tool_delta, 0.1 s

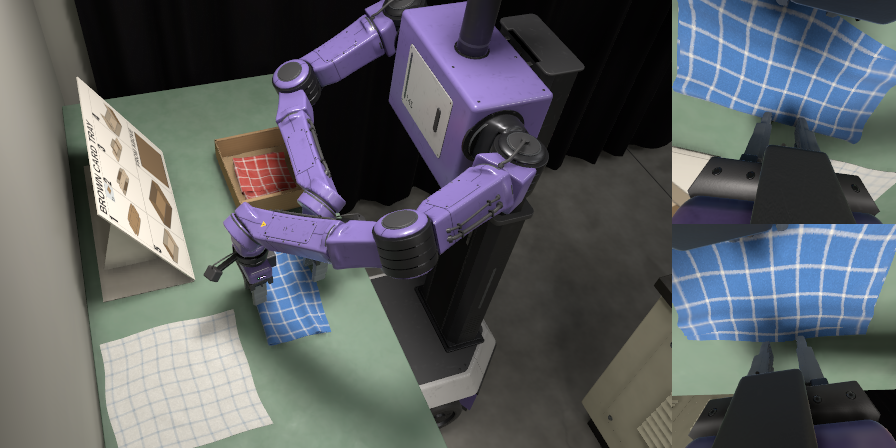R 27 1154 876, -3 100 -2, -46 0 89, 35. L -95 1155 811, 4 100 1, 46 -1 -89, 35. Base. Camera 1185, 5 75 66, 100 -7 0

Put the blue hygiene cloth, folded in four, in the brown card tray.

R505492505500501514500 L502492505499500514500 B500500500
